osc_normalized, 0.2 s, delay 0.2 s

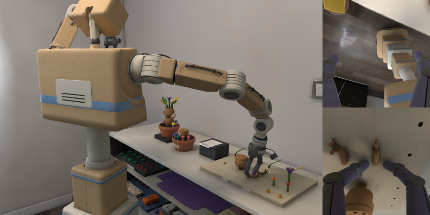R 316 -599 37, 7 16 -98, -92 39 0, 23, tips 0 -20 146, 0 19 147. L 403 244 505, 0 0 -100, 0 -100 0, 126, tips 0 75 146, 0 -74 147. Base. Camera -841 -809 565, 85 49 -20, 50 -87 -1

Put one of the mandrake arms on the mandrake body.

[0.003, -0.001, -0.007, 0.000, 0.000, 0.000, 0.73, 0.000, 0.021, 0.000, 0.000, -0.029, 0.002, 0.000, 0.000, 0.000, 0.000, 0.000, 0.000, -1.00, 0.000, 0.000, 0.000, 0.000, 0.000, 0.000, 0.000, 0.000, 0.000]
